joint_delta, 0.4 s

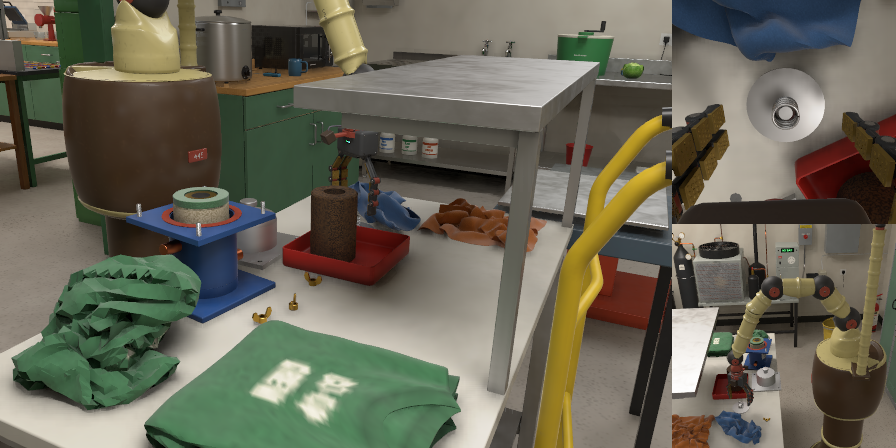R joints -12 38 38 79 0 24 -59, 594 120 61, -1 0 -100, 95 -32 0, 112. Torso joints 363. Camera 1329 -1020 483, -54 78 -33, 82 57 3

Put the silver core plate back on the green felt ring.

R501534502477499488499500
